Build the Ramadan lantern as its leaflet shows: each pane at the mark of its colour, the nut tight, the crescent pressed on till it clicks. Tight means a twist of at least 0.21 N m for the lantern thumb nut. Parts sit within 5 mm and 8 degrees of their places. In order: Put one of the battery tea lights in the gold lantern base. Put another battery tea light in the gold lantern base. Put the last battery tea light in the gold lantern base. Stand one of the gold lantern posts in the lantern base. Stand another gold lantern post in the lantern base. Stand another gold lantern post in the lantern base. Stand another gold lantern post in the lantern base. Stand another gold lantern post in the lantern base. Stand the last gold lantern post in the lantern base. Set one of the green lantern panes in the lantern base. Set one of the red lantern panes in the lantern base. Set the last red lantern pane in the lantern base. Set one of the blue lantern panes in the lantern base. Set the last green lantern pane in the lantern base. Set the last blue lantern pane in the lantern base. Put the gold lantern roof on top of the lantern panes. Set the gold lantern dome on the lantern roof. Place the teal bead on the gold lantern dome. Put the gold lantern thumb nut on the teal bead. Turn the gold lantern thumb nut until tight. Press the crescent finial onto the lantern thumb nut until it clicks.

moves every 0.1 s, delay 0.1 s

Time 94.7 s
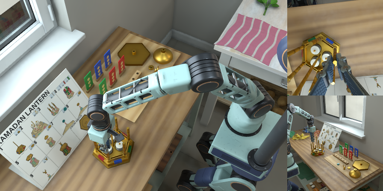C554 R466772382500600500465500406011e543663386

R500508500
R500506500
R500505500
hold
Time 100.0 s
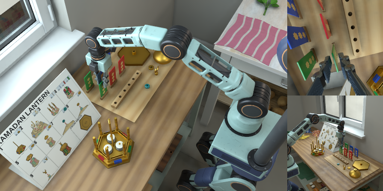C554 R453780471500600500588500452013e529683438

hold
hold
hold
hold
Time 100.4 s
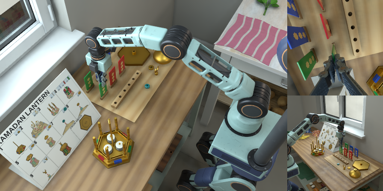C554 R453780471500600500588500452003e529683438

R500489500
R500478500
R501471500
R503474499500499501500
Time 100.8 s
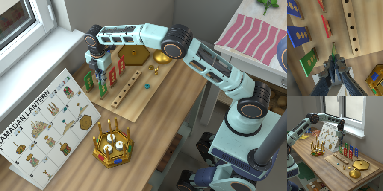C554 R453775471500600500588500452003e530681437

R511481490500497502500
R521489478500495502500
R529493467501495502500
R533495460501496502500
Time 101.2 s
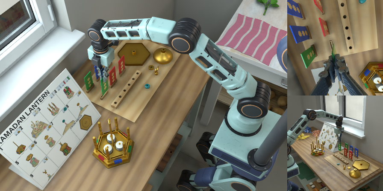C554 R458767467497600500590503456003e537671434

R535496457500496502500
R536497456499495502500
R536497457499495501500
R535497458500496501500
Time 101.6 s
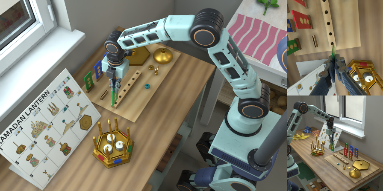C554 R475765447492600500592508463003e555651423

R535497457500496501500
R535497457500496502500
R534497456499495502500
R532498455499495501500
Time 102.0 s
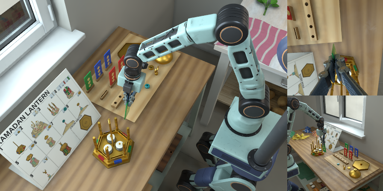C554 R488764430488599501594511468003e566644417

R525500452499495502500
R515501450499494503500
R500503454499494502500
R487505460499495502500
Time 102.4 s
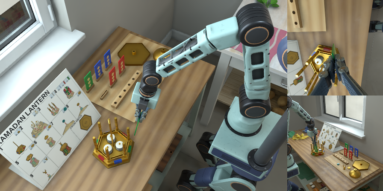C554 R499764407484599499596516477003e577640410

R483505473499496502500
R487503485
R493501494
hold
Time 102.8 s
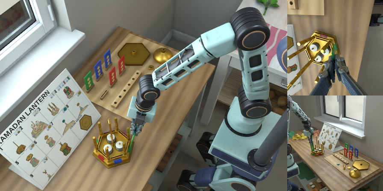C554 R494766398482598497597517481003e573641408

hold
hold
hold
R495505501
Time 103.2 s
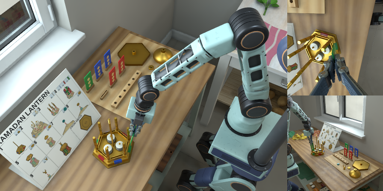C554 R493766397482598497597517481003e573642408

R490509501e486505497
R489511501e486505497
R493509500500499501500e490504499
R497508501e493503500
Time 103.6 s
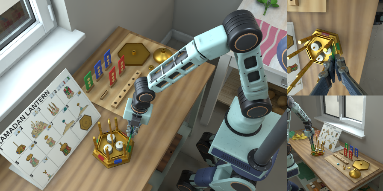C554 R489770397482598497597517481003e567644408

R500506500
R502504499
R503502500
R502502502499500498500
